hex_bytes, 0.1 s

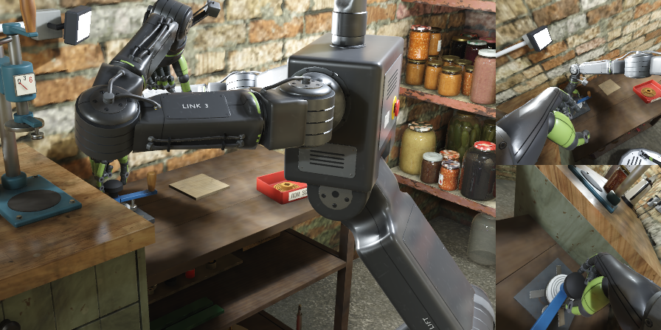R -346 643 1471, 0 100 0, -60 0 -80, 38, tips 15 10 124, 15 83 126, 7 44 74, -10 40 66, -21 39 60. L -142 347 1269, 25 95 21, 61 1 -79, 25, tips 15 -19 124, 15 -75 125, 6 -44 74, -10 -40 66, -21 -39 60. Base. Camera 750, 0 37 93, 100 -1 0

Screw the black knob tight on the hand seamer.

8008008007FF8017F0C0F80084C8008007B4800800800800800800800800800800800800800800800800BBD800800800800800800800800800800800800800800800800800800
